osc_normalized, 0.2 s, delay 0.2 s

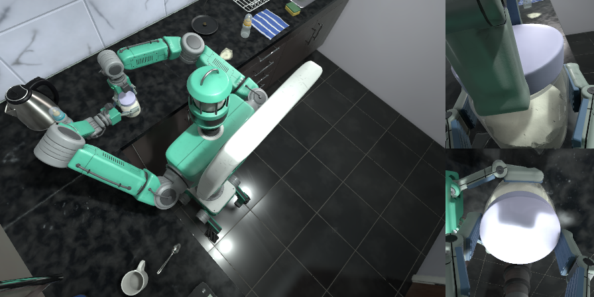R 467 96 163, 0 0 -100, 1 -100 0, 76. L 468 89 117, 4 -98 -18, -100 -4 0, 85. Base. Camera -222 361 1113, 20 -36 -91, -75 -65 10

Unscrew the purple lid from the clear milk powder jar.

[0.000, -0.002, 0.022, 0.003, -0.006, 0.176, -0.14, 0.000, 0.000, 0.000, 0.000, 0.000, 0.000, -0.30, 0.000, 0.000, 0.000]
